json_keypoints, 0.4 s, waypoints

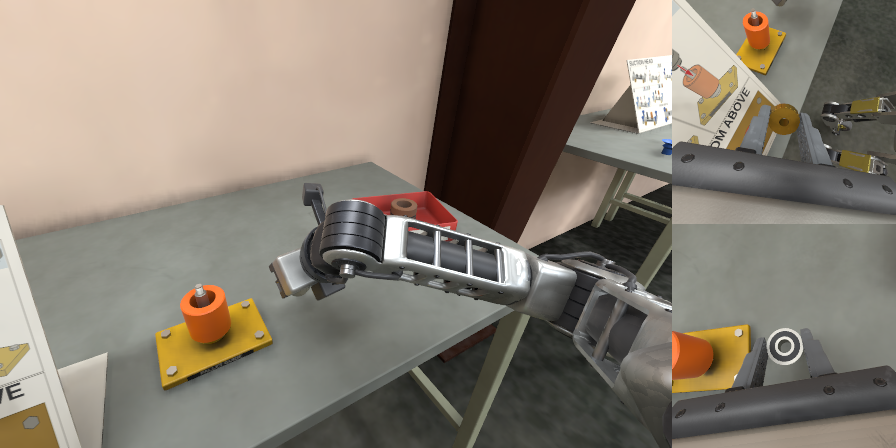R 484 -207 66, 66 3 -75, 4 -100 0, 40. L 350 147 172, 21 -66 -72, -98 -17 -13, 33. Base. Camera 116 -48 413, 72 -45 -53, -53 -85 0
{"right": {"points": [405.0, -210.3, 156.4, 482.8, -176.9, 66.2, 485.5, -236.8, 66.3]}, "left": {"points": [324.9, 226.0, 259.0, 324.6, 142.7, 168.7, 376.3, 151.6, 175.9]}, "base": [0.0, 0.0, 0.000]}

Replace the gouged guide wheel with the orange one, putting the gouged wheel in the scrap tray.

{"right": {"points": [410.0, -176.3, 232.2, 481.6, -134.4, 142.0, 492.7, -183.1, 142.0]}, "left": {"points": [324.8, 226.2, 259.2, 340.5, 145.6, 171.1, 360.2, 149.0, 173.8]}, "base": [0.1, 0.0, 0.000]}
